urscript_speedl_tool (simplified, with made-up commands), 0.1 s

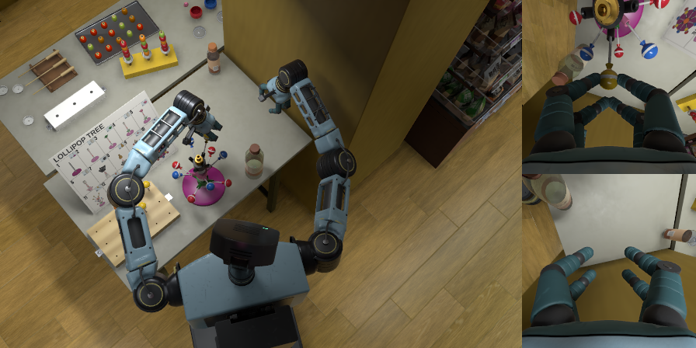R 77 1626 919, -26 96 11, -56 -24 79, 40, tips 18 -28 131, 19 28 131, -19 27 131, -19 -28 131. L -125 1604 791, 20 97 10, -86 12 49, 17, tips 18 16 130, 19 -17 130, -19 -5 127, -19 5 127. Base. Camera 1897, 2 93 37, 100 -3 0

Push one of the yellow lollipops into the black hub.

right: speedl(in_tool([0.000, 0.000, 0.000, 0.00, 0.00, 0.00]), a=5)
right: rq_move(163)
right: set_thumb([0.000, 0.000, 0.000])
right: set_index([0.000, 0.000, 0.000])
right: set_middle([0.000, 0.000, 0.000])
right: set_ring([0.000, 0.000, 0.000])
left: speedl(in_tool([0.000, 0.000, 0.000, 0.00, 0.00, 0.00]), a=5)
left: rq_move(249)
left: set_thumb([0.000, 0.000, 0.000])
left: set_index([0.000, 0.000, 0.000])
left: set_middle([0.000, 0.000, 0.000])
left: set_ring([0.000, 0.000, 0.000])
set_base([0.000, 0.000, 0.00])
